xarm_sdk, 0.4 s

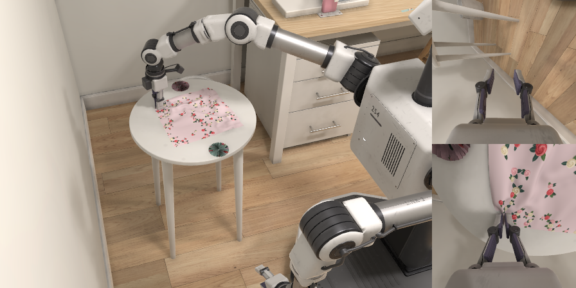R 634 -583 635, 0 0 -100, -29 96 0, 5. L 483 91 481, 7 -78 -62, -14 61 -78, 40. Camera 813 688 1662, -21 -69 -70, -96 29 0
right.set_servo_cartesian([634.2, -582.8, 635.5, -179.9, 0.2, -162.9])
right.set_gripper_position(45)
left.set_servo_cartesian([483.4, 90.8, 481.4, -128.7, -3.9, -171.6])
left.set_gripper_position(353)

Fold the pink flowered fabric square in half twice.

right.set_servo_cartesian([632.9, -578.3, 631.8, -180.1, 0.2, -162.8])
right.set_gripper_position(20)
left.set_servo_cartesian([483.6, 90.6, 481.3, -128.7, -3.9, -171.6])
